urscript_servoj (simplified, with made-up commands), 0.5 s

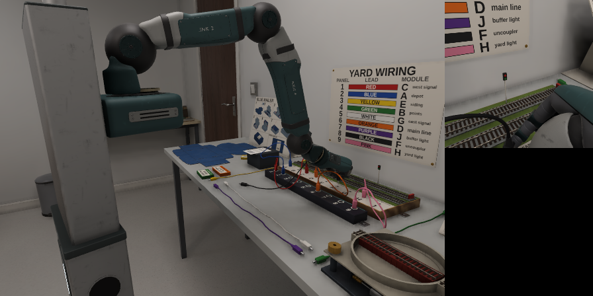R joints 19 73 93 -39 56, 675 -174 73, 57 33 -75, 50 -87 0, 1, tips 15 35 124, 16 58 126, 6 45 63. Torso joints 812. Base. Camera -174 -684 417, 56 79 -24, 81 -59 -4
servoj([0.3319, 1.2804, 1.6228, -0.6863, 0.9712])
rq_move(252)
set_thumb([0.015, 0.035, 0.124])
set_index([0.016, 0.058, 0.126])
set_middle([0.006, 0.045, 0.063])
set_torso([0.812])
set_base([0.000, 0.000, 0.0000])

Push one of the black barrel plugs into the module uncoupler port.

servoj([0.3323, 1.2876, 1.6197, -0.6916, 0.9697])
rq_move(255)
set_thumb([0.016, 0.040, 0.123])
set_index([0.017, 0.054, 0.125])
set_middle([0.006, 0.044, 0.067])
set_base([0.000, 0.000, -0.0002])
